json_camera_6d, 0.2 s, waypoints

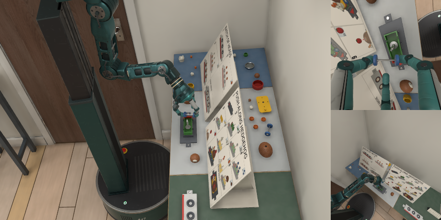R 118 4 1765, 35 70 62, -57 -37 73, 55, tips 0 -39 152, 35 20 152, -25 14 150. Base. Camera 1417, -12 -67 -73
{"arm": {"position": [0.118, 0.004, 1.765], "rotation": [-0.743, 0.610, -0.275, -0.574, -0.369, 0.731], "gripper": 0.055, "thumb": [0.000, -0.039, 0.152], "index": [0.035, 0.020, 0.152], "middle": [-0.025, 0.014, 0.150]}, "base": [0.000, 0.000, 0.000]}

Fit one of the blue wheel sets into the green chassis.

{"arm": {"position": [0.110, 0.008, 1.802], "rotation": [-0.558, 0.664, -0.498, -0.817, -0.334, 0.469], "gripper": 0.041, "thumb": [0.000, -0.031, 0.150], "index": [0.026, 0.015, 0.150], "middle": [-0.025, 0.014, 0.151]}, "base": [0.000, 0.000, 0.000]}
